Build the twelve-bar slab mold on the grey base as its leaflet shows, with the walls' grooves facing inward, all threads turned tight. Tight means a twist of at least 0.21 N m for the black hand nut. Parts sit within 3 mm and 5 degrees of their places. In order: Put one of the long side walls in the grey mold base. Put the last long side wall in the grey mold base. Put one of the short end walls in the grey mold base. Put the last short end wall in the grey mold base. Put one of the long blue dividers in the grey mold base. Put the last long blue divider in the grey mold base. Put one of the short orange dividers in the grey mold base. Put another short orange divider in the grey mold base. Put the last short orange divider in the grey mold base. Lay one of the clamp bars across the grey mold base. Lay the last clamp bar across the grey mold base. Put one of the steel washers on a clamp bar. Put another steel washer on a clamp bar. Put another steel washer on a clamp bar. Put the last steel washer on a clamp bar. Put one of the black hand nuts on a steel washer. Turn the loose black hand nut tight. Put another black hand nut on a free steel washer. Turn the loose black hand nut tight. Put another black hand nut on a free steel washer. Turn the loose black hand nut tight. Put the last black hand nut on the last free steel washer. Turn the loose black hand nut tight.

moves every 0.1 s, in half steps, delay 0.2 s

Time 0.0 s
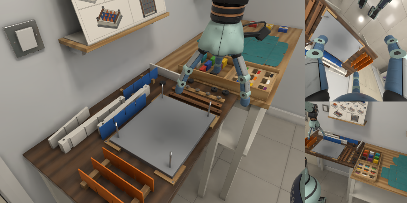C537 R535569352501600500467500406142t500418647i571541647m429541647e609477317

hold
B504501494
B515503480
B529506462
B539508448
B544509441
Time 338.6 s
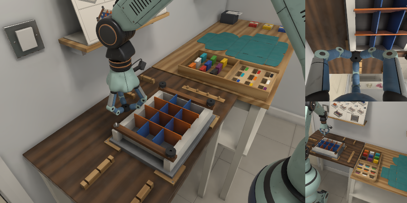C537 R477607375500600501546501411024t500480632i517509632m483509632e542495345

R484534488500476500500
R494526495
hold
hold
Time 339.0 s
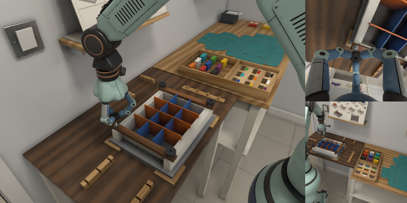C537 R470611370500600501572500431024t500480632i517509632m483509632e536498344

hold
R500506504498500499500
R501510507496498498500
R501510507
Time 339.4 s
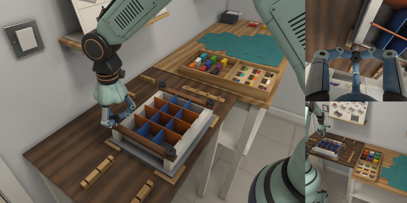C537 R469612370500600501573501431024t500480632i517509632m483509632e535499344

R501506503499500497500
R500506500
R500506500500500500500
R500506500
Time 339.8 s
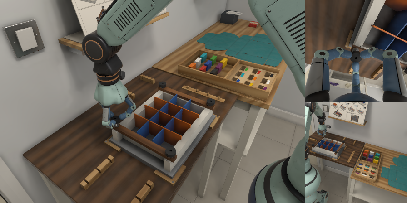C537 R470614371502600499573498432024t500480632i517509632m483509632e534500345

R500506500
hold
hold
hold
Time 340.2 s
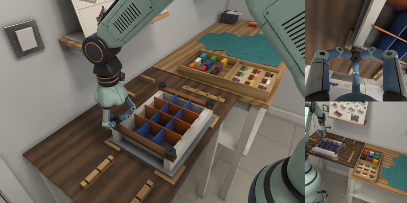C537 R470615371502600499573498432024t500480632i517509632m483509632e534501346

R500504500
R500510500
hold
hold
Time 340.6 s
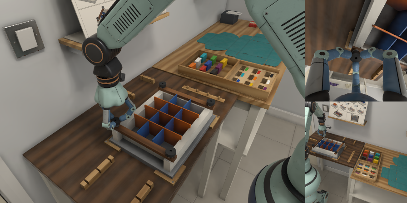C537 R470616371502600499573498432024t500480632i517509632m483509632e533501346

R501502498500548500500t500506497i489495493m510495494
R501502498500598500500t500512493i482491486m518491487
R501502498500616500500t500517489i477488480m522488481
R501502498502614501500i476488480m523487481
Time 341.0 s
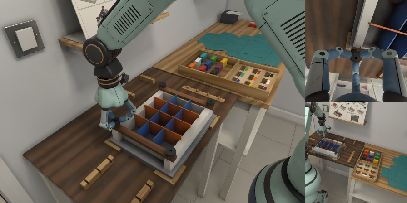C537 R470616371501600499554498416024t500479632i517509631m483509631e533501346

R501502498502614501500
R501502498500614500500t500517489
R503502499500616500500
R503502499500616500500
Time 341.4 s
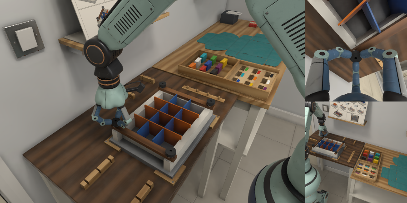C537 R469617371500600500470500405023t500479632i517508631m483509631e534501346

R501502498500616500500
R501502498500614500500
R501502498502612501500
R501502498502612501500
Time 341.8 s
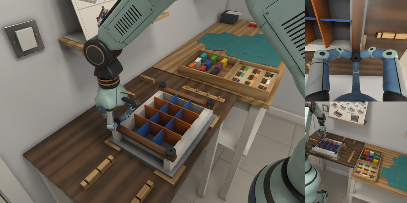C537 R469617371500600500407500463023t500480632i517509631m483509631e534501345

R501502498500616500500
R501502498500618500500
R501502498500614500500
R501502498500616500500
